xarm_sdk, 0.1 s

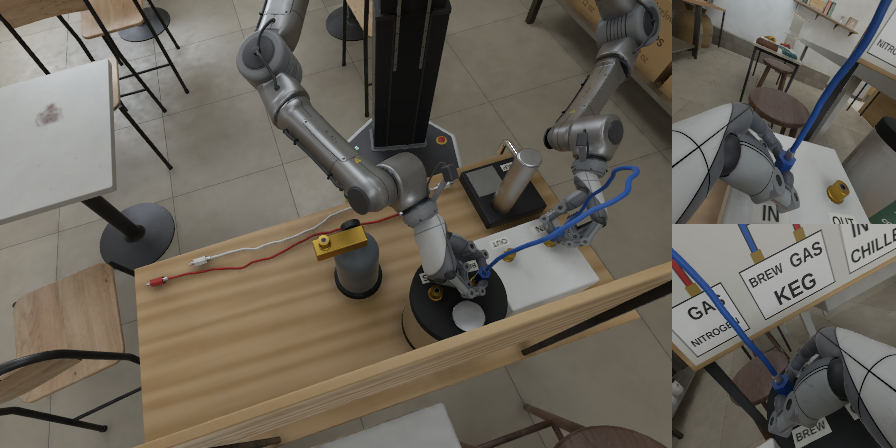R 826 -11 262, 28 81 -51, 94 -33 -1, 3, tips 18 38 120, 19 66 123, 7 49 68, -11 46 60. L 714 183 158, 40 -74 -54, -87 -49 2, 4, tips 18 -37 121, 19 -66 122, 7 -49 68, -11 -47 60. Base. Camera 1041 -232 917, -46 -5 -88, 5 100 -8
right.set_servo_cartesian([826.2, -10.7, 262.0, -178.8, -59.4, 69.4])
right.set_gripper_position(28)
right.move_thumb(17.7, 37.6, 120.3)
right.move_index(19.4, 65.9, 122.5)
right.move_middle(7.0, 48.7, 67.6)
right.move_ring(-11.0, 46.4, 59.6)
left.set_servo_cartesian([713.9, 182.5, 157.8, 178.2, -57.0, -59.3])
left.set_gripper_position(30)
left.move_thumb(17.7, -37.5, 120.7)
left.move_index(19.2, -66.0, 121.9)
left.move_middle(6.8, -48.6, 67.7)
left.move_ring(-10.9, -46.6, 59.6)
base.move(0.0, 0.0, 0.0)

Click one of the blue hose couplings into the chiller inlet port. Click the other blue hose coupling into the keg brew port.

right.set_servo_cartesian([825.6, -12.6, 245.3, -177.8, -58.7, 68.3])
right.set_gripper_position(0)
right.move_thumb(20.7, 67.4, 106.4)
right.move_index(25.2, 35.6, 103.6)
right.move_middle(6.8, 48.6, 66.9)
right.move_ring(-11.8, 47.3, 59.1)
left.set_servo_cartesian([712.8, 183.9, 143.3, 176.9, -56.5, -57.9])
left.set_gripper_position(0)
left.move_thumb(21.5, -67.2, 106.2)
left.move_index(24.7, -37.7, 105.0)
left.move_middle(6.8, -48.6, 67.8)
left.move_ring(-10.9, -46.5, 59.6)
base.move(-0.1, 0.2, 0.0)
